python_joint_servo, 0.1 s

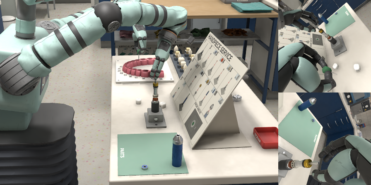R joints 134 21 -127 55 -104 157 -106, 497 -78 178, -29 10 -95, -34 -94 0, 26, tips 13 20 104, 20 58 105, 5 59 105. L joints 85 71 -47 113 131 -83 18, 455 130 185, 0 0 -100, -34 94 0, 3, tips 16 -27 90, 16 -48 92, 5 -38 54. Torso joints 210. Base. Camera 367 -1280 642, 6 91 -40, 100 -6 0
right.servo_j([2.341, 0.367, -2.222, 0.963, -1.808, 2.736, -1.848])
right.gripper.move(0.026)
right.move_thumb(0.013, 0.020, 0.104)
right.move_index(0.020, 0.058, 0.105)
right.move_middle(0.005, 0.059, 0.105)
left.servo_j([1.482, 1.244, -0.814, 1.980, 2.292, -1.454, 0.313])
left.gripper.move(0.003)
left.move_thumb(0.016, -0.027, 0.090)
left.move_index(0.016, -0.048, 0.092)
left.move_middle(0.005, -0.038, 0.054)
torso.move(0.210)
base.move(0.000, 0.000, 0.000)

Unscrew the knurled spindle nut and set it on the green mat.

right.servo_j([2.290, 0.387, -2.153, 0.998, -1.806, 2.665, -1.736])
right.gripper.move(0.027)
right.move_index(0.020, 0.059, 0.105)
left.servo_j([1.481, 1.245, -0.813, 1.980, 2.293, -1.454, 0.311])
left.gripper.move(0.000)
left.move_thumb(0.016, -0.031, 0.089)
left.move_index(0.016, -0.044, 0.089)
left.move_middle(0.005, -0.037, 0.054)
